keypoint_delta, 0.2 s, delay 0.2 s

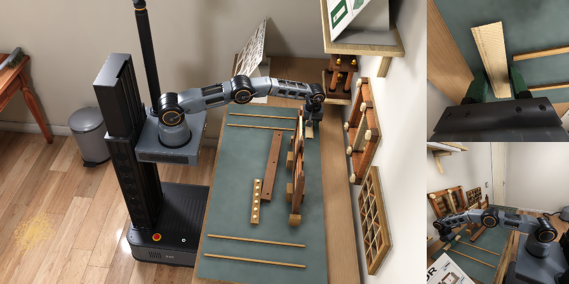R 416 1292 1354, 0 100 0, -99 0 15, 46. Base. Camera 1322, -2 72 70, 100 3 0

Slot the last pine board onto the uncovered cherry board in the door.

R500503500481499503519499497 B500500500
